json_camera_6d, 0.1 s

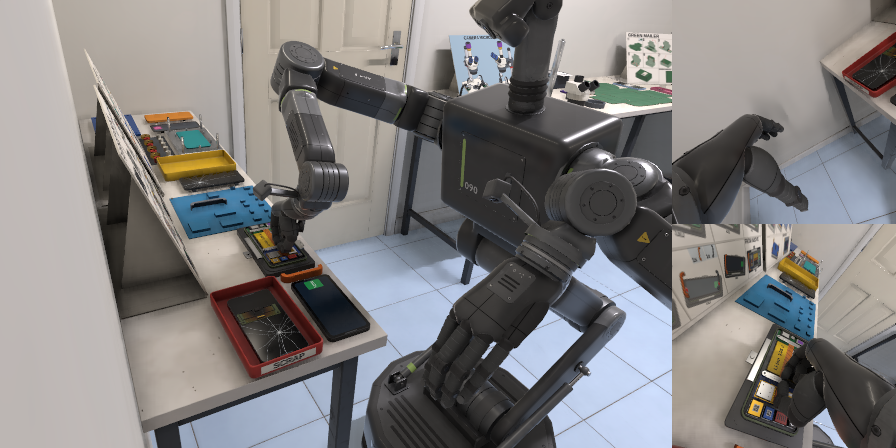R -117 50 971, -20 88 43, -41 -47 78, 0, tips 18 35 106, 19 53 108, 6 44 70, -10 40 63, -21 40 57. L 157 162 553, -5 87 49, 85 -21 47, 96, tips 15 12 123, 21 -106 124, 4 -106 125, -13 -107 122, -28 -104 102. Base. Camera 1341, 6 -87 -49
{"right": {"position": [-0.117, 0.050, 0.971], "rotation": [-0.891, 0.016, -0.454, -0.407, -0.471, 0.782], "gripper": 0.000, "thumb": [0.018, 0.035, 0.106], "index": [0.019, 0.053, 0.108], "middle": [0.006, 0.044, 0.070], "ring": [-0.010, 0.040, 0.063], "little": [-0.021, 0.040, 0.057]}, "left": {"position": [0.157, 0.162, 0.553], "rotation": [-0.516, -0.445, 0.732, 0.855, -0.213, 0.473], "gripper": 0.096, "thumb": [0.015, 0.012, 0.123], "index": [0.021, -0.106, 0.124], "middle": [0.004, -0.106, 0.125], "ring": [-0.013, -0.107, 0.122], "little": [-0.028, -0.104, 0.102]}, "base": [0.000, 0.000, 0.000]}

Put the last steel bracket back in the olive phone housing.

{"right": {"position": [-0.117, 0.051, 0.971], "rotation": [-0.891, 0.016, -0.454, -0.408, -0.471, 0.782], "gripper": 0.000, "thumb": [0.018, 0.034, 0.106], "index": [0.019, 0.055, 0.108], "middle": [0.006, 0.044, 0.070], "ring": [-0.010, 0.040, 0.063], "little": [-0.022, 0.040, 0.057]}, "left": {"position": [0.157, 0.162, 0.553], "rotation": [-0.516, -0.444, 0.732, 0.855, -0.213, 0.474], "gripper": 0.096, "thumb": [0.015, 0.012, 0.123], "index": [0.021, -0.106, 0.124], "middle": [0.004, -0.106, 0.125], "ring": [-0.013, -0.107, 0.122], "little": [-0.028, -0.104, 0.102]}, "base": [0.000, 0.000, 0.000]}
